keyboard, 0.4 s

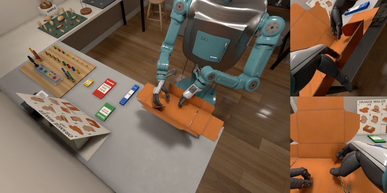R 80 808 489, 41 74 -53, -79 0 -61, 44, tips 15 17 125, 21 76 125, 4 77 125. L 223 834 513, 2 100 2, 82 -3 57, 96, tips 15 16 120, 21 -103 125, 4 -105 125. Base. Camera 853, -4 83 55, 100 5 0

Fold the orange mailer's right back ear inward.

R> d5 f7 s21 e8
